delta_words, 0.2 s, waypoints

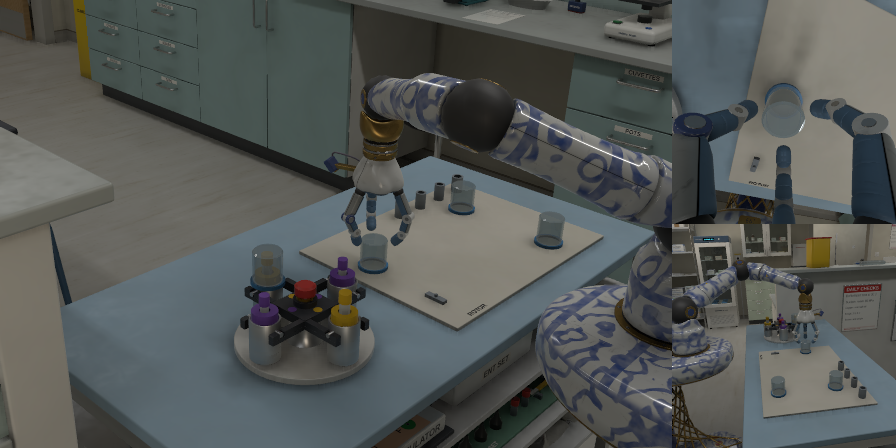R 90 687 1380, -1 100 0, 81 1 58, 62, tips 0 -39 147, 34 19 147, -34 19 146. Base. Camera 764, 1 44 90, 100 -3 0

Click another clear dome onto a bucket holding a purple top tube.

R down 10 tipaway 0 close 1t500501500i499500500m500500500 B500500500
